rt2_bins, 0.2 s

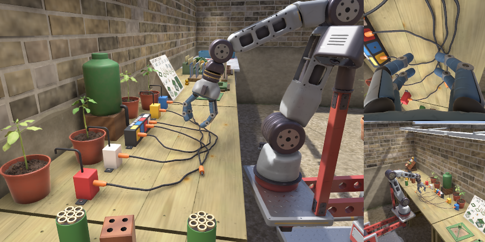R 630 -6 106, 30 0 -95, -89 36 -28, 43, tips 19 -29 146, 18 30 146, -18 30 146, -18 -29 146. Base. Camera 686 881 409, 0 -95 -33, -100 1 -1

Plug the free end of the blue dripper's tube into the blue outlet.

0 123 164 126 133 129 156 168 128 128 128 128 128 128 128 128 128 128 128 128 128 128 128
